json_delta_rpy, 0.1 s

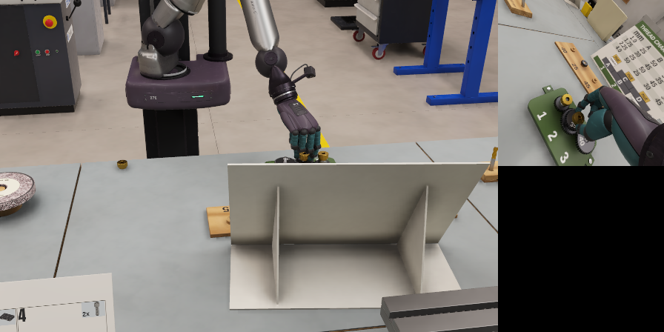R 402 339 60, 0 0 -100, 85 52 1, 7, tips 7 32 124, 22 62 126, 7 45 69, -10 42 62, -21 41 56. Base. Camera 1657 86 699, -88 8 -47, 9 100 0

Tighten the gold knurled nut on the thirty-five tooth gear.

{"arm": {"grip": 0.00, "index": {"index_x": -0.4, "index_y": 1.0, "index_z": 0.1}}}
